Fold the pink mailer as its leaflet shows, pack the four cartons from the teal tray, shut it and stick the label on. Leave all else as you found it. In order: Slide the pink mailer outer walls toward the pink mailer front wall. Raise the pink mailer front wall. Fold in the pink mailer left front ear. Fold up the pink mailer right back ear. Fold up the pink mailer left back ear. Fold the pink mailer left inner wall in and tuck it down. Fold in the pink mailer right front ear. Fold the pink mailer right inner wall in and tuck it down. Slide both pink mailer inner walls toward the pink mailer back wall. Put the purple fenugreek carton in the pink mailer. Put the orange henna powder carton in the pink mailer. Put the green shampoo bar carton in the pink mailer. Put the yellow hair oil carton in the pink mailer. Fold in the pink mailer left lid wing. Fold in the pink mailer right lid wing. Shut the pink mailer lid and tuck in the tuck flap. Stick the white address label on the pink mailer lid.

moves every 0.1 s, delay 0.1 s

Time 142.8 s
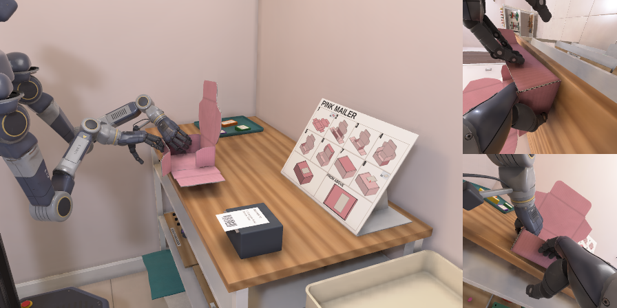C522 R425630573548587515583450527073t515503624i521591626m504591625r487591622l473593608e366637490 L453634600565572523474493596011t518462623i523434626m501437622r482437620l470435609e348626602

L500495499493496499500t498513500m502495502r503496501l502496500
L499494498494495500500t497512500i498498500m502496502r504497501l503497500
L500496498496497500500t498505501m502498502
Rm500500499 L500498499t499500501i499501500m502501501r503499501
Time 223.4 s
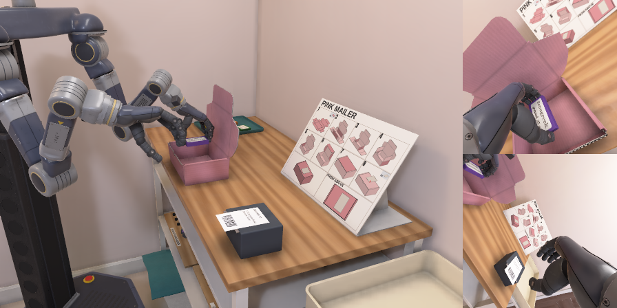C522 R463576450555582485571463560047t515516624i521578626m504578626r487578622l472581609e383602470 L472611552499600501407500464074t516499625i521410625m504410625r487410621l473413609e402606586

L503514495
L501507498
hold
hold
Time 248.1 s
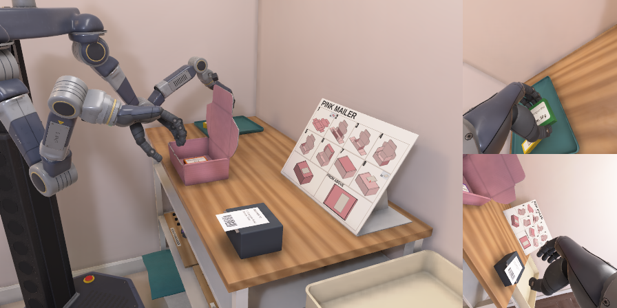C522 R463576451555582485571463560047t515516624i521578626m504578626r487578622l472581609e383602470 L488608652501600500413501451050t516486624i521422625m504422625r488422622l473425609e407600609

L456497471499503501500
L457497469499503501500
L459497467500503501500
L460498465500503501500
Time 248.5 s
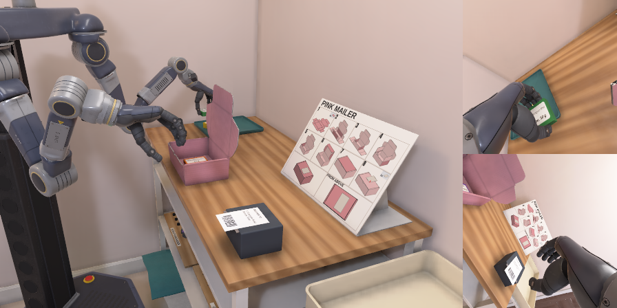C522 R463576451555582485571463560047t515516624i521578626m504578626r487578622l472581609e383602470 L469607639501600500411501454050t516486624i521422625m504422625r488422622l473425609e395607600

L463498462499503501500
L467498460499503501500
L472499457500503501500
L477500454
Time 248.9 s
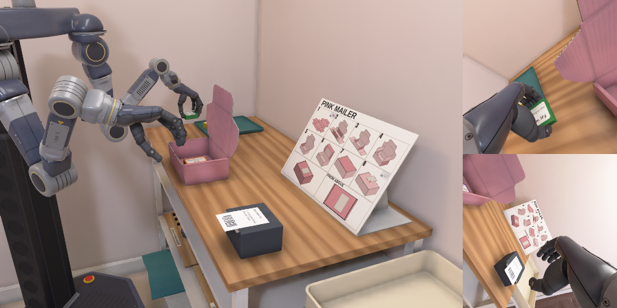C522 R463576451555582485571463560047t515516624i521578626m504578626r487578622l472581609e383602470 L455606621501600501409501458050t516486624i521422625m504422625r488422622l473425609e383610589

L484499451499503501500
L491499449
L501499450499503500500
L510498451500503500500
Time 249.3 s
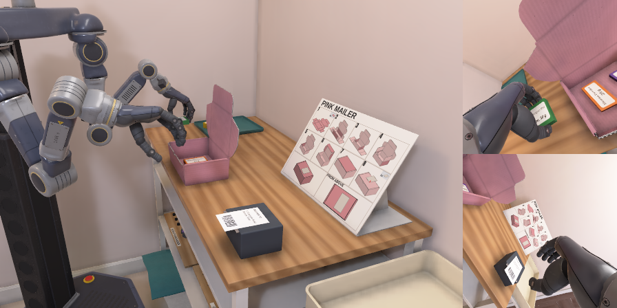C522 R463576450555582485571463560047t515516624i521578626m504578626r487578622l472581609e383602470 L451606599500600500408500462050t516486624i521422625m504422625r488422622l473425609e374611584

L519497454500502500500
L525498457499502500500
L527505461
L525514467500501500500
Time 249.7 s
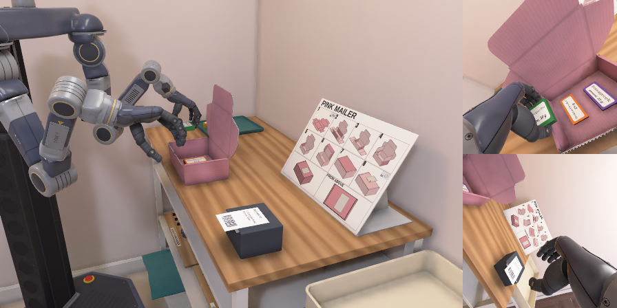C522 R463576450555582485571463560047t515516624i521578626m504578626r487578622l472581609e383602470 L461606580500600500407500464050t516486624i521422625m504422625r488422622l473425609e385610588

L517519479
L509520490
L503515496
L500508499
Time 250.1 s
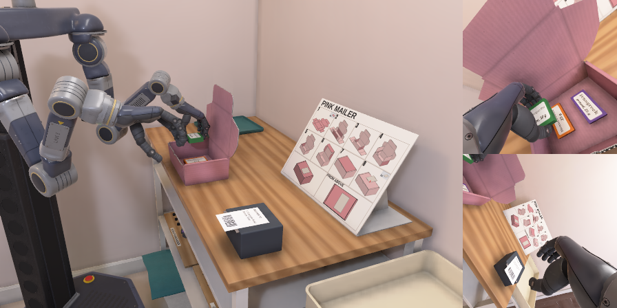C522 R463576450555582485571463560047t515516624i521578626m504578626r487578622l472581609e383602470 L467614574500600500407500464050t516486624i521422625m504422625r488422622l473425609e385610588

L500502501
hold
hold
hold
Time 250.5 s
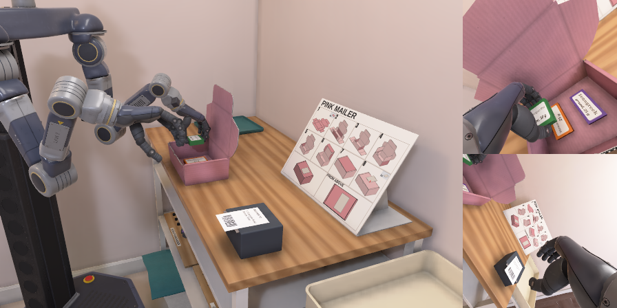C522 R463576450555582485571463560047t515516624i521578626m504578626r487578622l472581609e383602470 L467615574500600500407500464050t516486624i521422625m504422625r488422622l473425609e384610587

hold
hold
L499500501
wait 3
L499515501
L500531502500501500500
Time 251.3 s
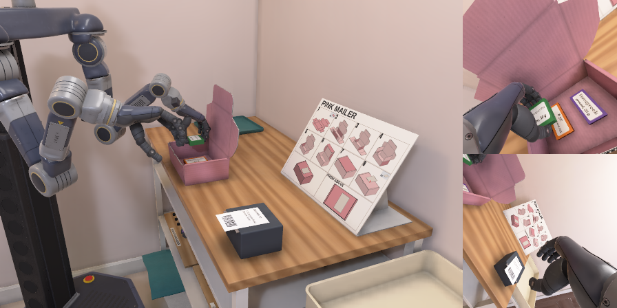C522 R463576450555582485571463560047t515516624i521578626m504578626r487578622l472581609e383602470 L467618574500600500407500464050t516486624i521422625m504422625r488422622l473425609e382611587

L500535502
L500530501
L499521500t498478496
L499511500
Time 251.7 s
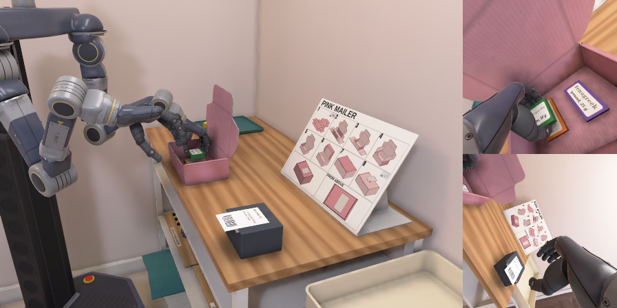C522 R463576450555582485571463560047t515516624i521578626m504578626r487578622l472581609e383602470 L468631574500600500406500465050t515486624i521422625m504422625r488422622l473425609e373611585

L499504501
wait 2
L499499500
Lt500483498i500509499m500504500r500503500
Lt500494500i500503500m500501500r500501500
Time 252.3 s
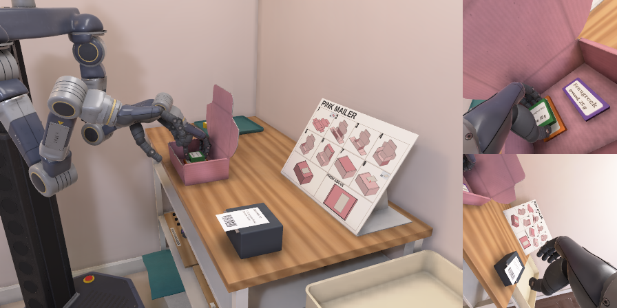C522 R463576450555582485571463560047t515516624i521578626m504578626r487578622l472581609e383602470 L468632574500600500406500465050t514487624i521422625m504422625r488422622l473425609e372611585

Lt500501500i500499500m500499500r500499500l500499500
Lt500502500i500498500m500498500r500498500l500497500
Lt500503500i500497500m500497500r500496500l500496500
Lt500504500i500496500m500496500r500496500l500495500
